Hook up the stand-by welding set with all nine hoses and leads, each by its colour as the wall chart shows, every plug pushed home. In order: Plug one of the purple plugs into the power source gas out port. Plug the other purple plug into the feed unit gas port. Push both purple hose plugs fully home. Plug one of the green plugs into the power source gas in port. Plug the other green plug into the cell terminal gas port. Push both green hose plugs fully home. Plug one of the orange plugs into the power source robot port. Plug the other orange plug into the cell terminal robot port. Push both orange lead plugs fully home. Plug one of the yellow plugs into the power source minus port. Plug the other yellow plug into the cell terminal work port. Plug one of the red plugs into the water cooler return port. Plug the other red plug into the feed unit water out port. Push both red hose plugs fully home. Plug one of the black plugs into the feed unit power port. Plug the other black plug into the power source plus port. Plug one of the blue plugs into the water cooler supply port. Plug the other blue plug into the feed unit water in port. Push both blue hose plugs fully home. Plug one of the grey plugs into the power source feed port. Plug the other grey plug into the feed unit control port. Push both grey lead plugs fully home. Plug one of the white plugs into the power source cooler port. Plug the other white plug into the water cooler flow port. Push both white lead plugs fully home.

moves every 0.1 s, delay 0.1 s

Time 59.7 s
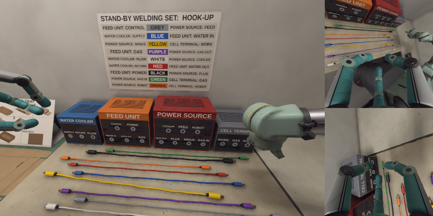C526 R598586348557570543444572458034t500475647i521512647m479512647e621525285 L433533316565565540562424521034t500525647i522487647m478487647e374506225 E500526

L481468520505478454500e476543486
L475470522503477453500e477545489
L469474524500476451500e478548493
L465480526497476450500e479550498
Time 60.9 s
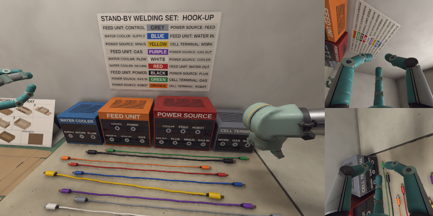C526 R598586348557570543444572458034t500475647i521512647m479512647e621525285 L405526343541485590418450529034t500525647i522487647m478487647e357547225 E500526

L514576526464489472500
L521579520463491479500
Re500501501 L527579514463492486500e503521544
L529577507463493492500e504517545
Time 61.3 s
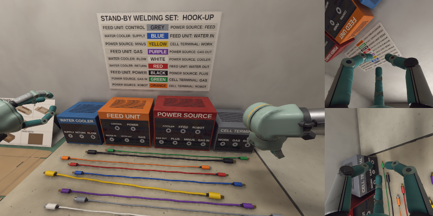C526 R598585348557570543444572458034t500475647i521512647m479512647e621524285 L408551353527511596404495527034t500525647i522487647m478487647e356559239 E500526

L529573501464494499500e506510547
L528571496464495505500e508505549
Re499500501 L522562492467496511500e510500545
Re499501501 L516554488470497515500e511496543
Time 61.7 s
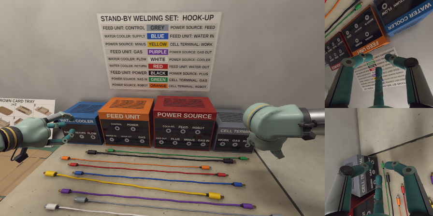C526 R598586348557570543444572458034t500475647i521512647m479512647e621525285 L416575354521544587402506521034t500525647i522487647m478487647e358562252 E500526

Re499501501 L510546486473498518500e512493541
Re499500501 L505538484476499521500e513490539
L500530483478500524500e514488537
L496523483480501526500e514486535
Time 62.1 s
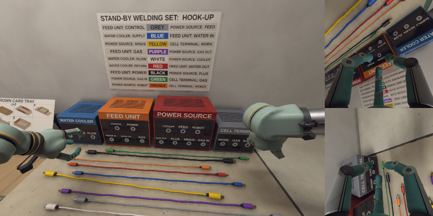C526 R598586348557570543444572458034t500475647i521512647m479512647e621524285 L418590349509570571402494519034t500525647i522487647m478487647e361559263 E500526

L492516484482501526500e515484533
L489510485484502527500e515481530
L487504486486502527500e514481527
L486498488488503526500e515481525
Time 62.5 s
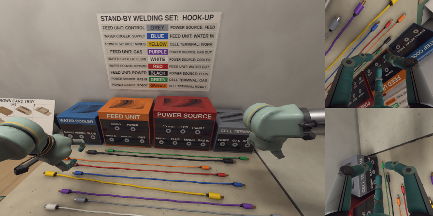C526 R598586348557570543444572458034t500475647i521512647m479512647e621524285 L416596345492581558406475523034t500525647i522487647m478487647e364555270 E500526

L486494489489503526500e514481523
L486490491491503525500e515478521
L486488492492503524500e513480518
L486486494493503522500
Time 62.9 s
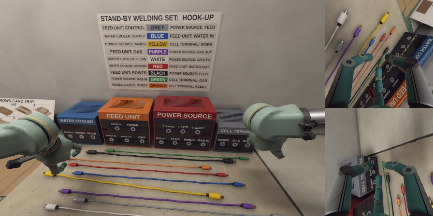C526 R598586348557570543444572458034t500475647i521512647m479512647e621524285 L411595341469582548418451531034t500525647i522487647m478487647e369548278 E500526

L487485496494503520500
L488484497495503518500
L490484498496503517500
L492485498496503515500
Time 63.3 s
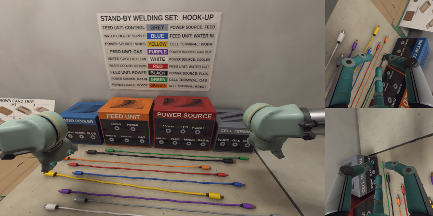C526 R598586348557570543444572458034t500475647i521512647m479512647e621524285 L406591340454577544431437537034t500525647i522487647m478487647e372543281 E500526

L493487498497502513500
L495489498497502510500
L496490499498501508500
L497492499
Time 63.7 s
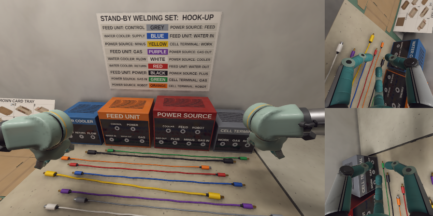C526 R598586348557570543444572458034t500475647i521512647m479512647e621524285 L404587339445572543441430541034t500525647i522487647m478487647e374539282 E500526

hold
L499497499500500502500
hold
hold
